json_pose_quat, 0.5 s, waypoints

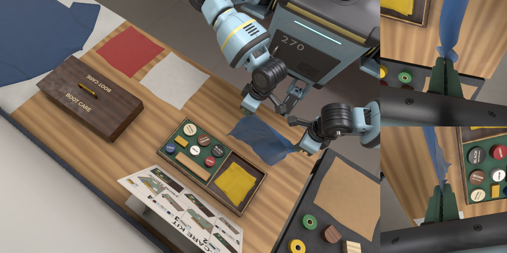R 460 -54 247, 0 -1 -100, 100 -3 0, 2. L 466 156 226, 1 0 -100, -100 3 -1, 2. Base. Camera 926 -31 969, -37 -19 -91, -56 82 6
{"right": {"position": [0.460, -0.054, 0.247], "rotation": [0.004, 0.717, 0.697, -0.002], "gripper": 0.002}, "left": {"position": [0.466, 0.156, 0.226], "rotation": [0.002, -0.698, 0.716, -0.003], "gripper": 0.002}, "base": [0.000, 0.000, 0.000]}

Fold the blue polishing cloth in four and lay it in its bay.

{"right": {"position": [0.424, -0.054, 0.231], "gripper": 0.005}, "left": {"position": [0.431, 0.155, 0.208], "rotation": [0.002, -0.698, 0.716, -0.002], "gripper": 0.005}}
